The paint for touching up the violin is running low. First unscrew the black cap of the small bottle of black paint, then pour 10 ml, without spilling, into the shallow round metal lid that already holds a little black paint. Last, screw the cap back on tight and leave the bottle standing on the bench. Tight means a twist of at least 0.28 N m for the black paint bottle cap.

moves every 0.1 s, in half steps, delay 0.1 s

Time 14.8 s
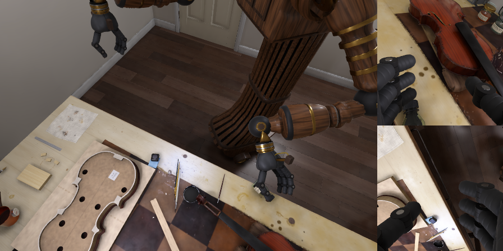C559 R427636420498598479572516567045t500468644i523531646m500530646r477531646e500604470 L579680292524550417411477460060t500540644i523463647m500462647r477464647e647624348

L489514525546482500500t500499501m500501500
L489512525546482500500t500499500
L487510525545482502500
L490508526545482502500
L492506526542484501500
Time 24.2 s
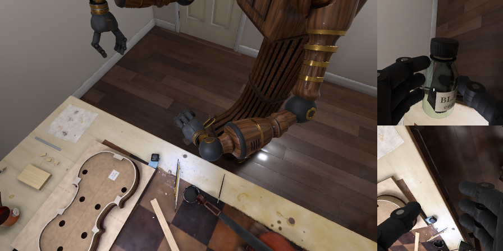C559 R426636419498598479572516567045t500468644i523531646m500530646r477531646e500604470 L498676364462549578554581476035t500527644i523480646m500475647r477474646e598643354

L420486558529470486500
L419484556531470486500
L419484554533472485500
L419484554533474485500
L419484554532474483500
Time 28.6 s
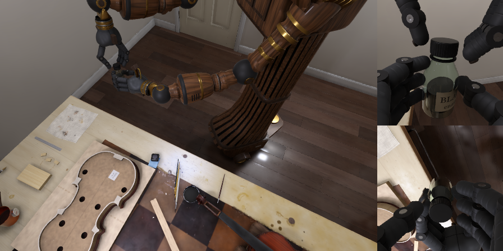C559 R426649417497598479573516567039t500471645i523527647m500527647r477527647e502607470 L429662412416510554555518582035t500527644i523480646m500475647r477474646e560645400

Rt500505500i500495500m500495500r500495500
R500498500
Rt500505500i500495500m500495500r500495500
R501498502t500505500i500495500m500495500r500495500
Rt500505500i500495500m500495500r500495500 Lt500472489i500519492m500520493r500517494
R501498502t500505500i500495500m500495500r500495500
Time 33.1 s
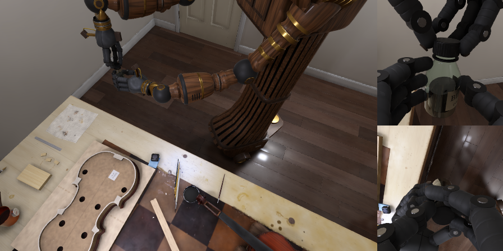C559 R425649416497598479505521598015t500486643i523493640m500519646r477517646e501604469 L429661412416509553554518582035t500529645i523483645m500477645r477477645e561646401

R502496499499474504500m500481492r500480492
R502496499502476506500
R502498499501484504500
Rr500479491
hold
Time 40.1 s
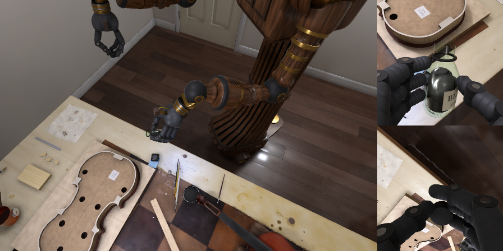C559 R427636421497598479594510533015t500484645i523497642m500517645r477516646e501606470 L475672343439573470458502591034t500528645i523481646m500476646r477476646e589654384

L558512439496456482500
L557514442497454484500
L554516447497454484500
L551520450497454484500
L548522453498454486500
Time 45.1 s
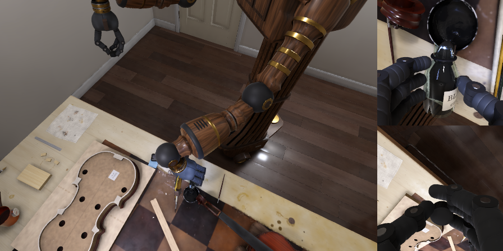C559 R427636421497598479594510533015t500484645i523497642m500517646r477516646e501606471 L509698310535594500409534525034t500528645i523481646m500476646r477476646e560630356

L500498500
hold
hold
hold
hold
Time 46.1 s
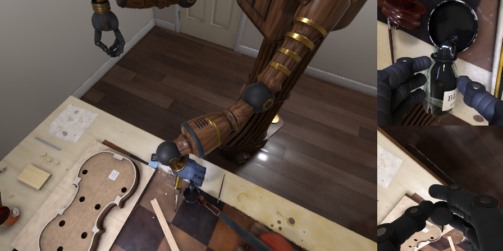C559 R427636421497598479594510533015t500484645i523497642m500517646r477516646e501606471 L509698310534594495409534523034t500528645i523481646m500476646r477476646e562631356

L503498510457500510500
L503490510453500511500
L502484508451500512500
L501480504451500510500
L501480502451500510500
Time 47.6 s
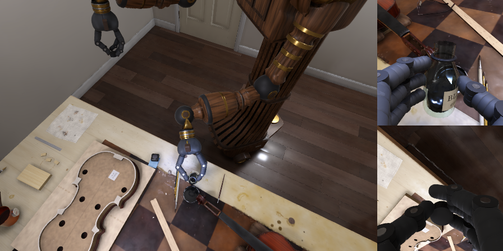C559 R427636421497598479594510533015t500484645i523497642m500517646r477516646e501606471 L509690309515549414402518493034t500528645i523481646m500476646r477476646e581652387

R501500502
hold
hold
L502498499
hold
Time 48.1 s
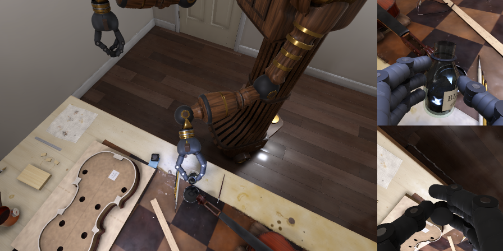C559 R427636421497598479594510533015t500484645i523497642m500517646r477516646e501606471 L509690309515549414402518493034t500528645i523481646m500476646r477476646e581652387

hold
hold
hold
hold
hold
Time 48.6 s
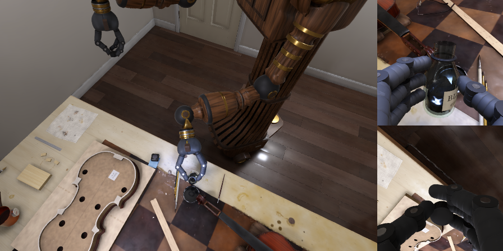C559 R427636421497598479594510533015t500484645i523497642m500517646r477516646e501606471 L509690309515549414402518494034t500528645i523481646m500476646r477476646e581652387

hold
hold
L497486503500506500500
L491470505500512500500
L483456512502524499500
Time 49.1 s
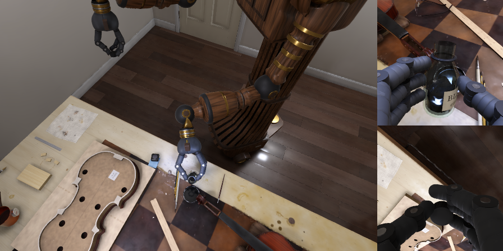C559 R427636421497598479594510533015t500484645i523497642m500517646r477516646e501606471 L508688309512549414402518497034t500528645i523481646m500476646r477476646e582653387

L475448521504536499500
L471448528504542499500
L466452532502544499500
L461460536502546499500
L459464541502546499500
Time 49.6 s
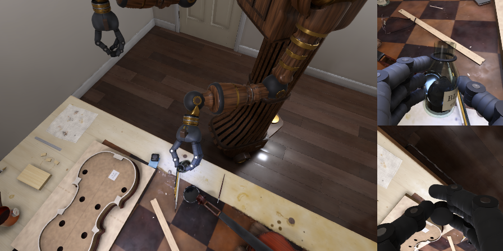C559 R427636421497598479594510533015t500484645i523497642m500517646r477516646e501606471 L499675316482551416407519532034t500528645i523481646m500476646r477476646e590655390

L456470546502546499500
L453474549503546501500
L450478554503546503500
L449482557503546503500
L446488560504546505500
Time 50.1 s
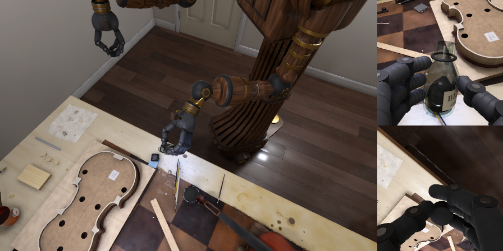C559 R427636421497598479594510533015t500484645i523497642m500517646r477516646e501606471 L486668330448553433429517568034t500528645i523481646m500476646r477476646e596656393

L443492565504546505500
L442494567504546507500
L440496568507544508500
L439500570507544508500
L440502574508544510500
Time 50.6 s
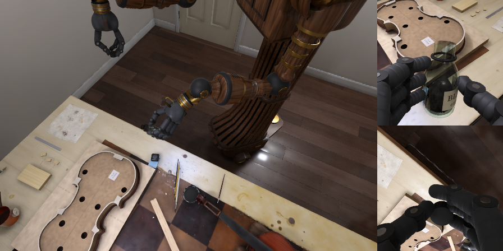C559 R427636421497598479594510533015t500484645i523497642m500517646r477516646e501606471 L469667348423551462462511592034t500528645i523481646m500476646r477476646e595656395

L441502576508542510500
L437502577508542512500
R498500501 L437502577506542513500
L439498579505542515500
L444494579503542516500
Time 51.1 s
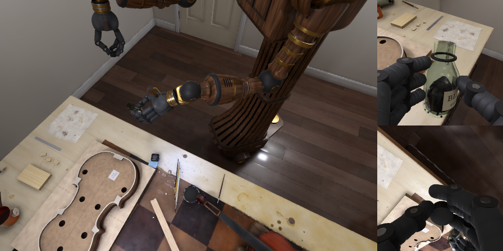C559 R427636421497598479594510533015t500484645i523497642m500517646r477516646e501606471 L452667370410543497499505600034t500528645i523481646m500476646r477476646e587655397

L448492578499540517500
L452488579498538520500
L454486578499538521500
L455488580497538522500
L457488581497536524500
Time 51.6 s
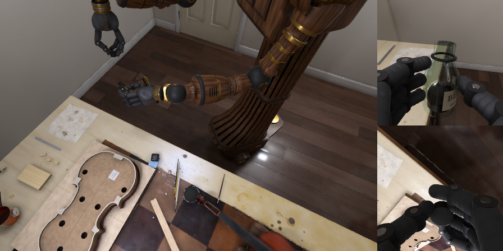C559 R427636421497598479594510533015t500484645i523497642m500517646r477516646e501606471 L438663392408526530534510594034t500528645i523481646m500476646r477476646e575652399

L461492580499534523500
L464494577500530521500
L476496556502522514500
L487498532502512508500
L496498514501506504500
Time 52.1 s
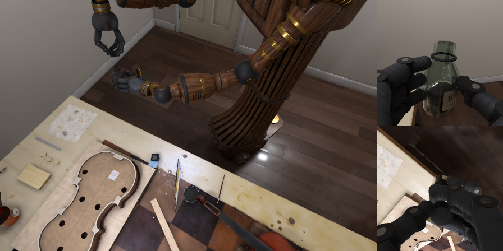C559 R427636421497598479594510533015t500484645i523497642m500517646r477516646e501606470 L429661410416511553554518582034t500528645i523481646m500476646r477476646e562646400

hold
hold
hold
hold
hold
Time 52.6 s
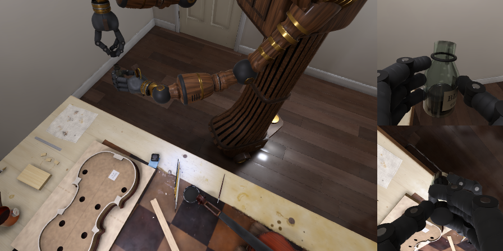C559 R427636421497598479594510533015t500484645i523497642m500517646r477516646e501606470 L429661411416509554555519582034t500528645i523481646m500476646r477476646e560645400

R501510497499500498500
R500524494
R499538492
R501544491499498498500
R502538493
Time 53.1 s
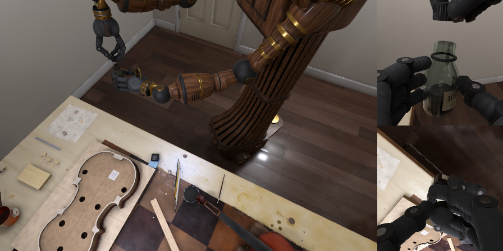C559 R427643420498598479594509533015t500484645i523497642m500517646r477516646e501607471 L429661411416509554555518582034t500528645i523481646m500476646r477476646e560645400

R501526496 L503498501
R503516497
R503510495500502500500
R503508495499514498500t500519491i500499499m500489496r500481491
R503506497500528494500t500522490i500497499m500487496r500479491
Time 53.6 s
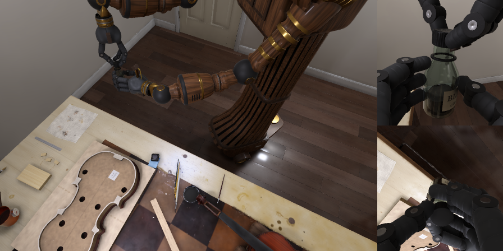C559 R427648419499598479594508532014t500484644i523497642m500517646r477516646e502607471 L429662411416510554555518582034t500528645i523481646m500476646r477476646e561645400

R504506501499538492500t500524488i500496498m500486495r500478490
R507504502499542490500
R507506502500528494500
R505506503501512497500 L501494504
hold
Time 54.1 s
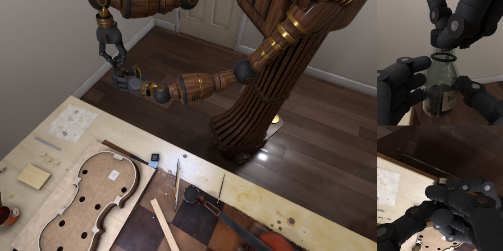C559 R427648419498598479600503504013t500485644i523493640m500517646r477517646e503609471 L429662411416510554555519582034t500527645i523481646m500476646r477475646e561645400

hold
R504504501499504498500
R505500503499508496500
R503502503501512496500
R503504503501516496500
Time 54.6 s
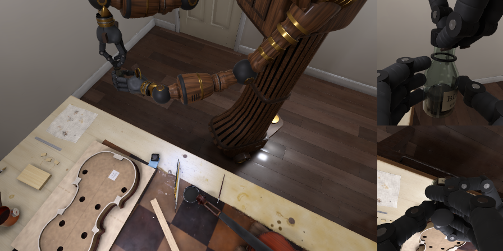C559 R427648419498598478600502499013t500485644i523493640m500517646r477517646e503609471 L429661412416509554555519582034t500528645i523481646m500476646r477475646e561645400

R504506501500522494500
R504504499500526494500t500518492i500503501m500489496r500480491
R504502499500526494500t500517492
R504500501499524496500t500514494i500504502m500491497r500481492
R504498501499516498500t500515494r500482492 L502498499
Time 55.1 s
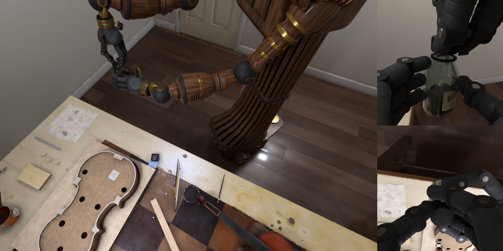C559 R428649419499598479597496478014t500485644i523495641m500517646r477517646e503609471 L429661411416509554555519582034t500528645i523481646m500476646r477475646e561645400

hold
R501500502
hold
R499500503499504498500
R503498501501518496500t500520491i500499499m500490496r500481492
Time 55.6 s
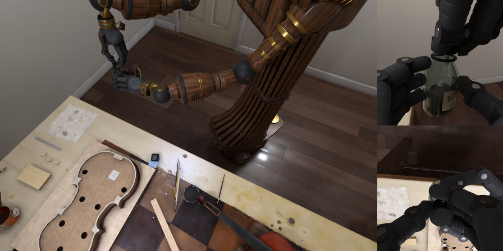C559 R428649419498598479596496473014t500484645i523497642m500516646r477516645e503610471 L429661412416509554555519582034t500528645i523481646m500476646r477475646e560645400

R506498500499538492500t500522489i500497499m500488496r500480491
R510498497500560487500t500524488i500497498r500479491
R511498494499578484500t500525487i500497498m500487495r500478490
R508498493498588482500i500498499
R506500494500594479500t500524488
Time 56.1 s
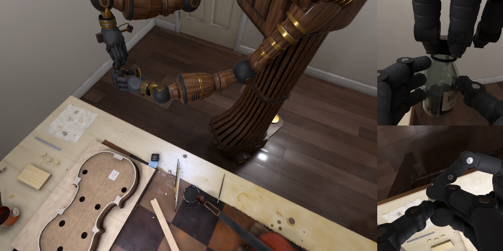C559 R430649418498598479569486429013t500485644i523494640m500516646r477516645e504611470 L429661412416509554555519582034t500528645i523481646m500476646r477475646e560645400

R504498494499596477500
R504496492500596479500
R504496492500596479500
R501496491498596480500
R499498492498596480500
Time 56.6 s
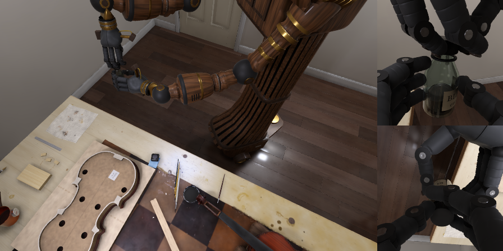C559 R431648416499598479483479404013t500485644i523493640m500516646r477517645e505610469 L429661412416509554555519582034t500528645i523481646m500476646r477475646e560645400

R498498492500596479500
R496496493500596479500
R494496494499598477500
R492498496499600477500
R493498498499602477500
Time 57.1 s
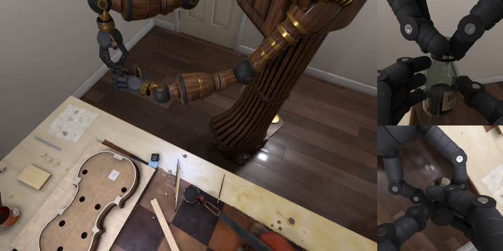C559 R429648414499598479411490456013t500485644i523493640m500516646r477517646e503607468 L429661412416509554555519582034t500528645i523481646m500476646r477475646e560645400

R492498501499602477500
R492498501500600479500
R492498502500600479500
R493500504499600477500
R494498508497600478500 L502498499
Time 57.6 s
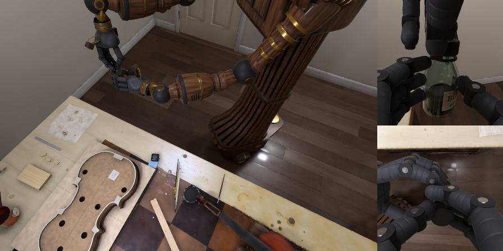C559 R426648414499598479413510548013t500485644i523493640m500517646r477517646e501603468 L429661412417509554555519581034t500528645i523481646m500476646r477475646e560645401

R495500510500602479500
R494502508500598479500
R496500508500590479500
R498500507499576484500
R500500506499562485500
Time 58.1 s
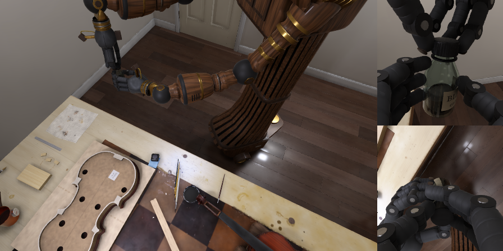C559 R425649415499598478486521597013t500485644i523493640m500516646r477517646e500603470 L429661412416509554555519581034t500528645i523481646m500476646r477475646e561645400

R502498506499540490500
R504498505499518496500
hold
Rm500491496r500476489
Rt500521489m500492497r500479491
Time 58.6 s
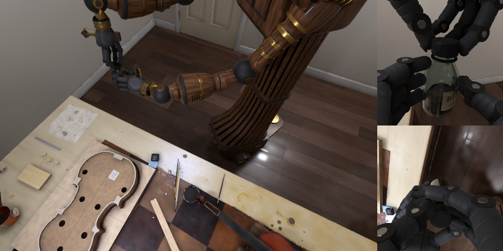C559 R425649416498598478511522597009t500486644i523493640m500513645r477517646e500604470 L429661412417509554555519581035t500527644i523481646m500476647r477475646e561645400

R504498501500498500500t500511496m500496499r500489496
Rt500499500m500501500r500500501
R504498501500498500500t500498500i500502500m500501500r500501500
R504498501500496500500t500498500i500503501m500502500r500503500
Rt500498499i500505500m500503499r500504499
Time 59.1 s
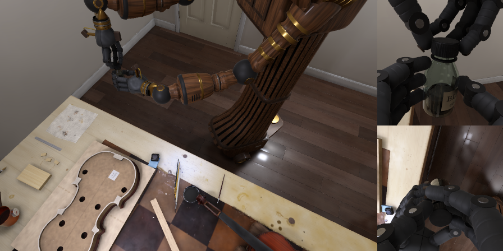C559 R425649416498598478510522597015t500482645i523494640m500515645r477519646e500604470 L429661412417509554555519581034t500527644i523481646m500476647r477475646e561645400

R504500499500496500500t500493499i500517503m500510500r500509500
R506500500501492502500t500488500i500521505m500515501r500509501
R508498499501486502500t500488499i500522505m500510501r500505500
R511498501499480504500t500493500i500518504m500503501r500501500
R511498501500474506500t500499500i500512502
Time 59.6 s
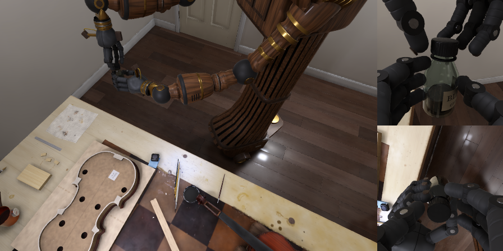C559 R426649416499598478502522598039t500471644i523517645m500528646r477528646e501605470 L429661412416509554555519582034t500527644i523481646m500475647r477475646e560645400

R513498502500470506500i500507501
R515498501500468506500
R513500502500470506500
R511498501500474506500
R509498501501484504500
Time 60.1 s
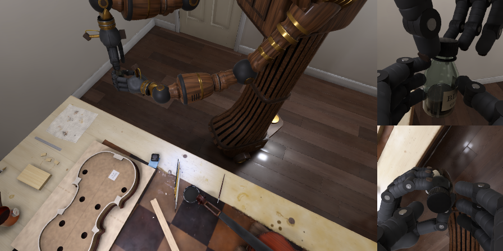C559 R429649417499598478473521594038t500471644i523526646m500527647r477527646e504609470 L429661412416509554555518582034t500527644i523481646m500475647r477475646e560645401

Ri500501500
R502500499500498500500
R500500500
hold
Rt500504500i500496500m500495500r500496500
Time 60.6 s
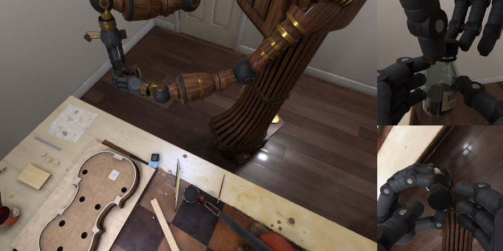C559 R430649416499598478468520593038t500471644i523527646m500527647r477527646e504610469 L429662411416510554555518582034t500527644i523481646m500475647r477475646e561645400

R502496499 L502496499
R498498501t500504500i500496500m500495500r500496500 L501498502
R496500501t500504500i500496500m500495500r500496500 L499500503i500516494m500518494
Rt500504500i500496500m500495500r500496500
Rt500504500i500496500m500495500r500496500 L500498500
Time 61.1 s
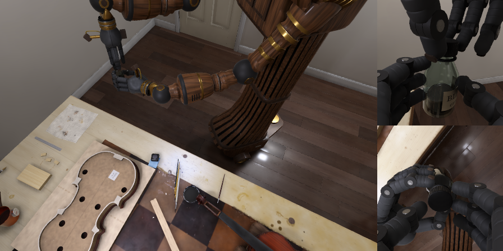C559 R429649417499598478468520593027t500476644i523522646m500520647r477522646e504610469 L429661412416509554555518582034t500527644i523481646m500475647r477475646e561645401

Rt500504500i500496500m500500499r500496500
R502498499t500504501i500496501m500501500r500496501
R501498497t500499501i500496501r500496501
Rt500498500i500495500r500495500
Ri500494500r500494500
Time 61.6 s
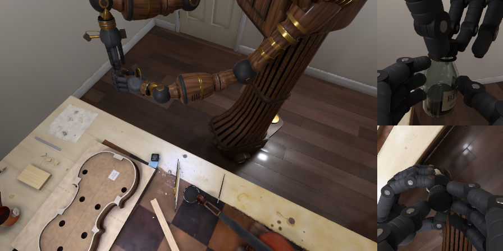C559 R429649416499598478468520593024t500479645i523517647m500521647r477516647e504609469 L429661412416509554555518582034t500527644i523481646m500475647r477475646e560645400

Ri500499500r500494500
Ri500500499r500494500
Rr500494500
R502500499r500494499
Rt500507498i500494499m500495499r500497498
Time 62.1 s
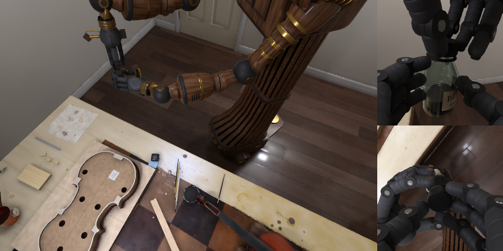C559 R429649416499598478468520593025t500478645i523516647m500521647r477508647e504609469 L429661412416509554555518582034t500527644i523481646m500476647r477475646e560645400

R502500499t500519493i500488496m500489497r500492496
R502500499t500528486i500483493m500484494r500488493
Rt500523489i500485494m500486495r500491495
Rt500519492r500496498
R502498499500504500500t500518493i500484494r500500501
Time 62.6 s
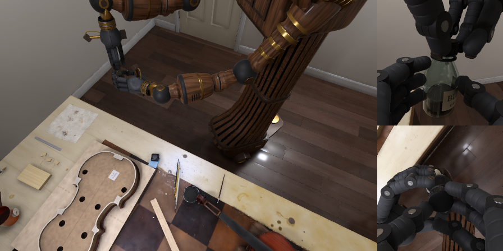C559 R430649416499598478468520593019t500483643i523515647m500519647r477496641e504609469 L429661412416509554555519582034t500527644i523481646m500476646r477475646e561645400

R502498499499514496500t500517493r500501501
R502498499500526494500t500519492m500485495
R501498497499534492500t500521490i500483493m500484494r500498499
R503498497499536492500t500517492i500486494m500486495r500501500
R503498497499538492500t500519491i500484493m500484494r500499499
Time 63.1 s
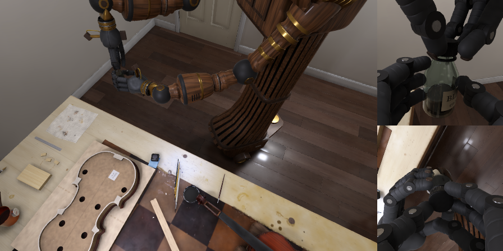C559 R430649416499598478489521597018t500483643i523514647m500519647r477496641e504609469 L429661412416509554555519582034t500527644i523481646m500475647r477475646e561645400

R503498497499538492500t500522489i500482493m500482493r500498499
R504496499499536492500t500525487i500482492m500480492r500496498
R504498499500532494500i500482493r500497499 L500498500
R503500495500526494500 L499500498
R501500496498520494500
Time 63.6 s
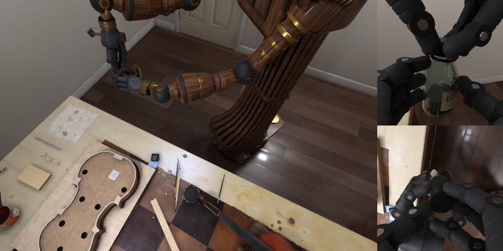C559 R430649415498598479521521595018t500484643i523513646m500520647r477493640e504609469 L429661412417510555556519581034t500527644i523480646m500475647r477475646e560645400

R501498497499512496500
L498498501
Lt500471488i500518493m500520493r500518494
R505500503
hold
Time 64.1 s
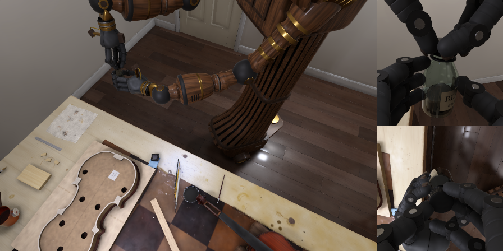C559 R430648415499598478527521594018t500484643i523513647m500520647r477493640e504608468 L429661412417510555556519581034t500527644i523480646m500475647r477474646e560645400

R503500501 L498500501
Rt500517492i500487495m500485495
Rt500505498i500496499m500496499
Rt500499500i500501500m500501500r500501500
Rt500498500i500502500m500502500r500503500
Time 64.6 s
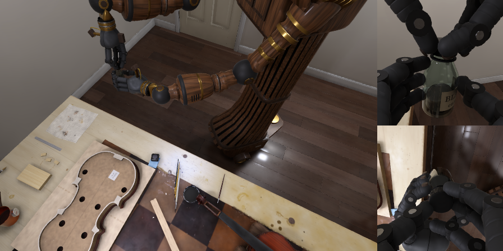C559 R430648415499598478527521594020t500483643i523513647m500521647r477493640e504609468 L429661412417510555556519581034t500527644i523480646m500475647r477474646e560645400

Rt500498500i500504500m500503500r500504501
Rt500497500i500507500m500503500r500507501
Rt500485501i500516500m500511500r500526505
Rt500481500i500520499m500509499
Rt500488501i500513500m500505500r500526505
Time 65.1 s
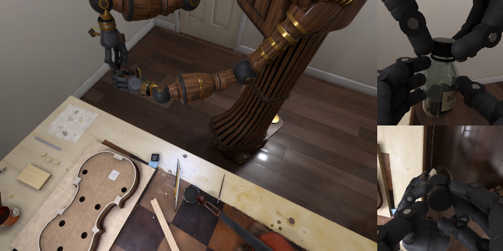C559 R430649415499598478528521593037t500473644i523523647m500528647r477508643e504609469 L429661412416509554555519582034t500527644i523481646m500475646r477475646e560645400

Rt500497501i500505500m500501500r500517503
Rt500502500i500499500
hold
Rr500503500
R501498502
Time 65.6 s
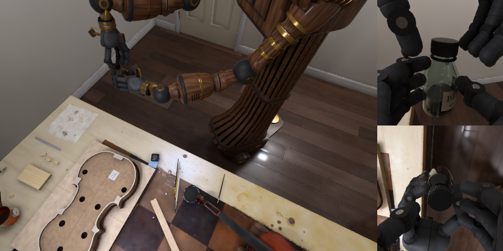C559 R430649415499598478528521593047t500467645i523532647m500531647r477530647e504609469 L429661412416509554555518582034t500527644i523481646m500475646r477475646e560645400

R501496502
hold
R503494501
R501482504
R500466506
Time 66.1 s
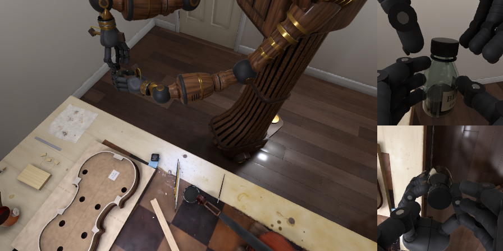C559 R430648415499598478528521594046t500467645i523531647m500531647r477531647e504609469 L429661412416509554555518582034t500527644i523481646m500475646r477475646e560645400

R500446513
R502438514 L504500499
R502446512 L511504488500494500500
R501460510 L524508471501488497500
R504478505 L547512451501480497500
